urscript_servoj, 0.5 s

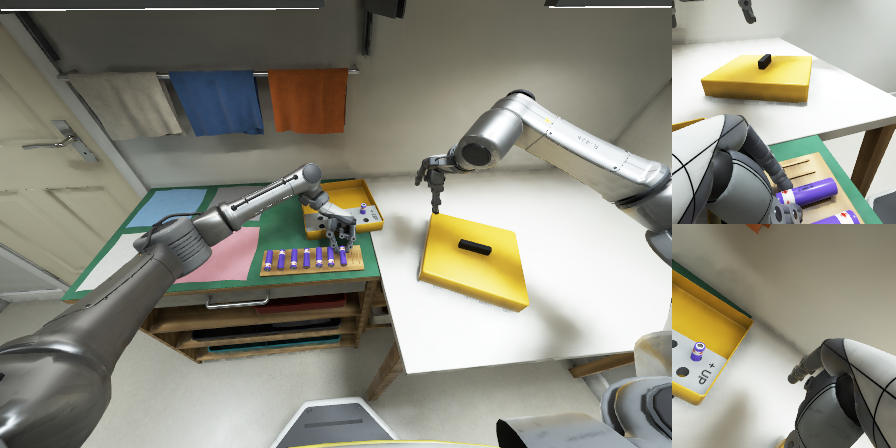R joints 53 70 -36 109 -118 79 -134, 612 -285 177, 0 0 -100, 100 0 0, 74, tips 9 -10 133, 17 112 134, 7 47 80, -11 44 71. L joints 62 23 -54 78 106 -78 -22, 559 -55 24, -53 0 -85, -1 100 1, 5, tips 16 -34 134, 17 -63 135, 7 -47 70, -11 -45 61. Torso joints 663. Base. Head -4 45. Camera 136 -7 564, 70 -4 -71, -6 -100 0
servoj([0.9223, 1.2304, -0.6267, 1.9097, -2.0592, 1.3837, -2.3395]) # right
rq_move(74) # right
set_thumb([0.009, -0.010, 0.133]) # right
set_index([0.017, 0.112, 0.134]) # right
set_middle([0.007, 0.047, 0.080]) # right
set_ring([-0.011, 0.044, 0.071]) # right
servoj([1.0768, 0.4064, -0.9450, 1.3699, 1.8452, -1.3664, -0.3806]) # left
rq_move(242) # left
set_thumb([0.016, -0.034, 0.134]) # left
set_index([0.017, -0.063, 0.135]) # left
set_middle([0.007, -0.047, 0.070]) # left
set_ring([-0.011, -0.045, 0.061]) # left
set_torso([0.663])
set_base([0.000, 0.000, 0.0000])
set_head([-0.0644, 0.7904])

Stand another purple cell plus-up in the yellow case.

servoj([0.9223, 1.2313, -0.6262, 1.9116, -2.0589, 1.3843, -2.3384]) # right
set_middle([0.006, 0.047, 0.081]) # right
set_ring([-0.011, 0.043, 0.072]) # right
servoj([1.0875, 0.4210, -0.9323, 1.4062, 1.8480, -1.3695, -0.3644]) # left
rq_move(255) # left
set_thumb([0.017, -0.046, 0.131]) # left
set_index([0.019, -0.052, 0.132]) # left
set_middle([0.007, -0.049, 0.067]) # left
set_ring([-0.011, -0.047, 0.060]) # left
